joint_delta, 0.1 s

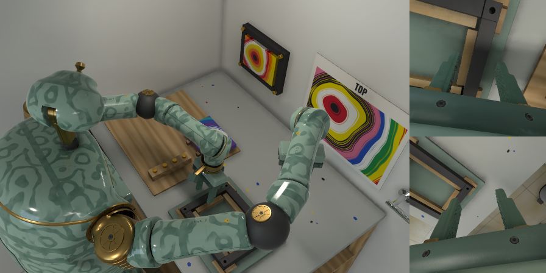R joints 123 42 -108 77 -110 115 -55, 558 -297 250, -1 0 -100, 76 -65 -1, 51. L joints 84 -5 -83 80 125 -119 -56, 395 -98 78, -19 0 -98, 1 100 0, 52. Torso joints 308. Base. Camera -23 -673 1118, 40 55 -74, 81 -59 0

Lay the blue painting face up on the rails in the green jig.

R476485523517493488643479 L515548501536505513545478 B500500500
